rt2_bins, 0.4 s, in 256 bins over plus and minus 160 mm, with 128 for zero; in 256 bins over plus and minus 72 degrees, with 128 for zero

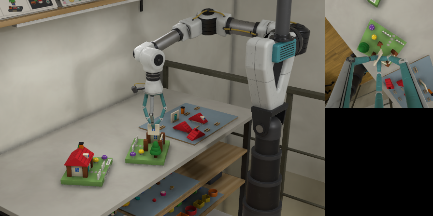R 415 225 136, -1 0 -100, 56 -83 0, 1, tips 0 -10 199, 4 4 199, -5 4 199. Base. Camera -923 1676 1001, 62 -69 -37, -75 -66 0

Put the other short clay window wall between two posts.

0 126 131 123 128 128 128 246 128 128 128 128 128 128 128 128 128 128 128 128
